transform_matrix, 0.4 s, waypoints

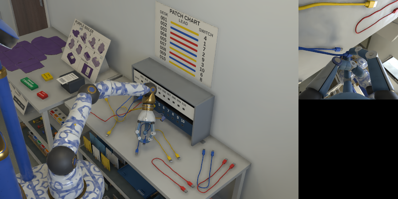R 501 100 69, -41 -48 -78, -50 -59 63, 19, tips 0 27 99, 12 4 144, -12 4 144. Base. Camera -183 -1025 1291, 43 68 -59, 85 -53 0
matrix: 0.762 -0.501 -0.410 0.501 -0.648 -0.592 -0.479 0.100 -0.003 0.631 -0.776 0.069; gripper: 0.019; thumb: 0.000 0.027 0.099; index: 0.012 0.004 0.144; middle: -0.012 0.004 0.144
base: 0.000 0.000 0.000

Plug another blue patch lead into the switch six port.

matrix: 0.509 -0.661 -0.551 0.492 -0.861 -0.393 -0.323 0.126 -0.004 0.639 -0.769 0.131; gripper: 0.004; index: -0.002 0.001 0.136; middle: 0.002 0.001 0.136
